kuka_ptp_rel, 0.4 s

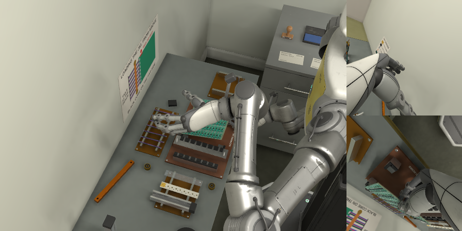R joints -23 25 -51 117 -52 -42 -114, 392 -120 86, 98 18 10, 9 7 -99, 0, tips 17 42 134, 25 55 135, 7 56 135, -11 46 60. L joints 49 79 -10 144 -132 99 -25, 534 280 553, 84 -43 -33, -40 -90 16, 104, tips 9 10 133, 25 -112 135, 7 -113 135, -11 -113 131. Torso joints 821. Base. Camera 318 1043 1465, 17 -62 -77, -96 -28 1

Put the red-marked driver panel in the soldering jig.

R: PTP_REL {A1 1.90, A2 1.76, A3 -1.90, A4 0.70, A5 5.91, A6 -3.59, A7 -3.49}
R: SET_thumb({thumb_x -1.0, thumb_y 0.9, thumb_z 0.1})
L: PTP_REL {A1 -0.05, A2 -0.01, A3 -0.03, A4 -0.06, A5 -0.06, A6 -0.07, A7 -0.03}
